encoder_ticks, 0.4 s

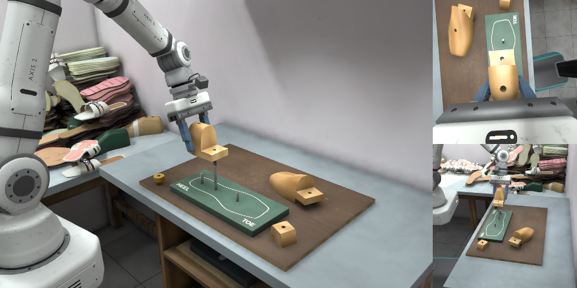R joints 4 17 117 -27 52 -66, 492 -109 149, -6 -35 -93, -99 17 0, 54. Torso joints 494. Camera -254 -734 568, 73 56 -40, 60 -80 -4
2092,2240,3377,1740,2637,1295,54,494

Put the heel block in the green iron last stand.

2092,2250,3385,1733,2622,1305,44,494
